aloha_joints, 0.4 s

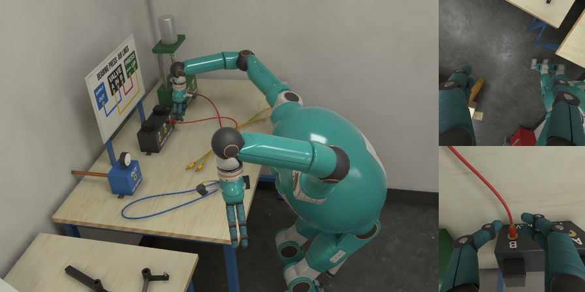R joints -42 116 74 83 104 -86 -58, 496 -508 916, 9 -4 -100, 37 93 0, 31, tips 0 -25 145, 12 23 147, -12 23 147. L joints 47 142 -8 69 -46 115 -99, 346 516 1185, 0 0 -100, 0 -100 0, 126, tips 0 75 145, 12 -74 147, -12 -74 147. Torso joints 349. Base. Camera 386 1360 1989, -2 -83 -56, -99 9 -10
[0.820, 2.472, -0.148, 1.207, -0.806, 2.012, -1.723, 1.00, 0.000, 0.075, 0.145, 0.012, -0.074, 0.147, -0.012, -0.074, 0.147, -0.739, 2.030, 1.283, 1.448, 1.822, -1.495, -1.011, 0.25, 0.000, -0.025, 0.145, 0.012, 0.023, 0.147, -0.012, 0.023, 0.147, 0.349, 0.000, 0.000, 0.000]

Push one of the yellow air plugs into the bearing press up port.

[0.819, 2.472, -0.148, 1.206, -0.806, 2.011, -1.724, 1.00, 0.000, 0.075, 0.145, 0.012, -0.074, 0.147, -0.012, -0.074, 0.147, -0.643, 2.006, 1.303, 1.769, 1.852, -1.518, -1.098, 0.24, 0.000, -0.024, 0.145, 0.012, 0.024, 0.147, -0.012, 0.024, 0.147, 0.349, 0.000, 0.000, 0.000]
